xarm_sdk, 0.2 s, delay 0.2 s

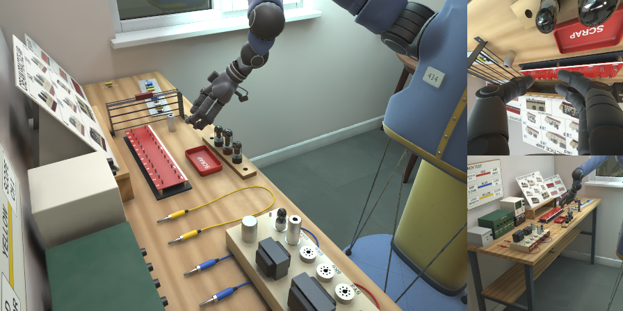R 758 -368 135, 58 -35 -74, 39 91 -13, 43, tips 0 -33 176, 15 32 178, -15 32 178. Base. Camera 1053 538 632, -35 -75 -57, -90 43 -1
arm.set_servo_cartesian([758.3, -367.8, 135.1, -169.8, 41.7, 163.6])
arm.set_gripper_position(237)
arm.move_thumb(0.0, -33.2, 176.2)
arm.move_index(15.2, 31.9, 178.2)
arm.move_middle(-15.2, 31.8, 178.1)
base.move(0.0, 0.0, 0.0)

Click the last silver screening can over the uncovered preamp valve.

arm.set_servo_cartesian([764.7, -460.0, 119.7, -176.2, 48.2, 145.2])
arm.set_gripper_position(235)
arm.move_index(15.2, 31.5, 178.8)
arm.move_middle(-15.2, 31.4, 178.8)
